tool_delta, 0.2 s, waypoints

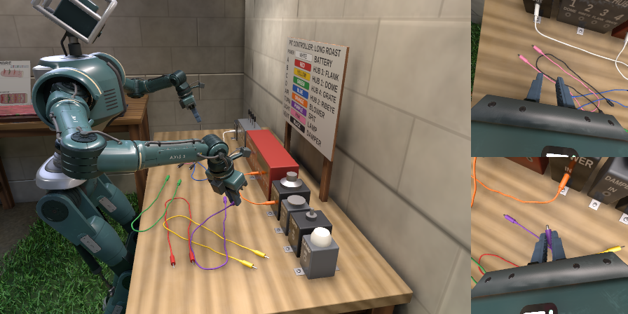R 3 497 823, 27 91 31, 75 0 -66, 10. L -173 443 1477, 40 91 6, 17 0 -99, 26. Base. Camera 579, 0 40 92, 100 -1 0

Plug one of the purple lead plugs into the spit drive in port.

R489546495488500523490 L500500500
